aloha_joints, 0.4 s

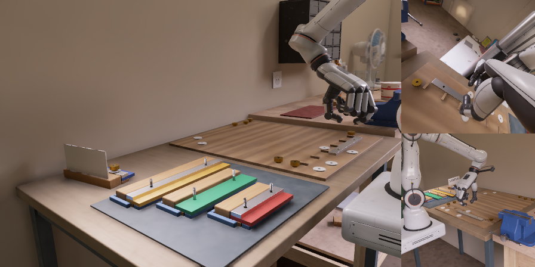R joints 23 0 121 -52 114 121, 325 -184 80, 0 1 -100, -100 -2 0, 15, tips 24 41 154, 24 93 157, 9 62 105, -14 57 94, -30 55 85. Torso joints 435. Camera -38 858 317, 67 -71 -24, -73 -68 -4
[0.407, -0.008, 2.107, -0.900, 1.997, 2.106, 0.11, 0.024, 0.041, 0.154, 0.024, 0.093, 0.157, 0.009, 0.062, 0.105, -0.014, 0.057, 0.094, -0.030, 0.055, 0.085, 0.435]

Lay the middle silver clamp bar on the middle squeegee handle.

[0.421, 0.053, 2.152, -0.828, 1.850, 2.223, 0.11, 0.024, 0.041, 0.154, 0.024, 0.094, 0.156, 0.009, 0.062, 0.105, -0.014, 0.056, 0.093, -0.030, 0.055, 0.085, 0.435]
